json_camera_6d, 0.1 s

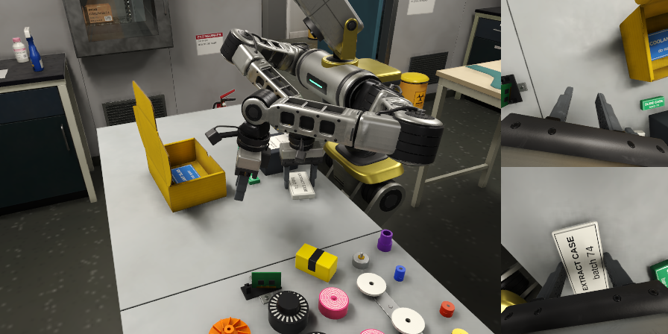R 139 46 1113, 2 86 51, -100 6 -7, 62. L -24 49 893, -21 80 56, 4 -56 83, 40. Base. Camera 623, -2 -86 -51
{"right": {"position": [0.139, 0.046, 1.113], "rotation": [0.091, 0.506, -0.858, -0.996, 0.064, -0.068], "gripper": 0.062}, "left": {"position": [-0.024, 0.049, 0.893], "rotation": [-0.977, -0.196, -0.086, 0.040, -0.562, 0.826], "gripper": 0.040}, "base": [0.000, 0.000, 0.000]}

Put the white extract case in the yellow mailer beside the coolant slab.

{"right": {"position": [0.134, 0.039, 1.107], "rotation": [0.100, 0.506, -0.857, -0.995, 0.072, -0.073], "gripper": 0.059}, "left": {"position": [-0.024, 0.049, 0.893], "rotation": [-0.977, -0.196, -0.086, 0.040, -0.562, 0.826], "gripper": 0.040}, "base": [0.000, 0.000, 0.000]}
